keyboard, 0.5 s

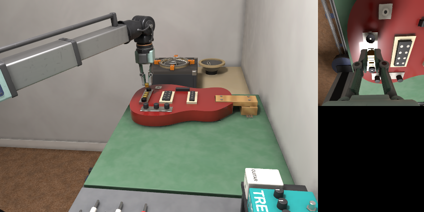R -71 414 1092, 0 100 -1, 99 0 -15, 14. Base. Camera 526, -2 44 90, 100 5 0

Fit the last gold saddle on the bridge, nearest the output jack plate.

> f8 x14
